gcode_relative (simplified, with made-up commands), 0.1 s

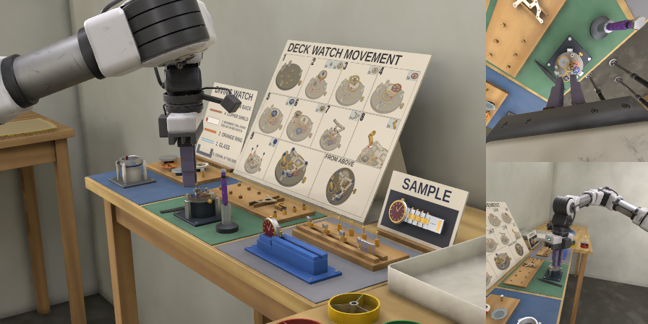R 639 202 910, 0 0 -100, -33 -94 0, 14. Base. Camera 369 -1132 1281, 26 93 -25, 96 -28 -5

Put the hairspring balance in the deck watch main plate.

G91 G1 X-0.1 Y-0.1 Z-1.5 A0.0 B0.0 C0.0 S7.8
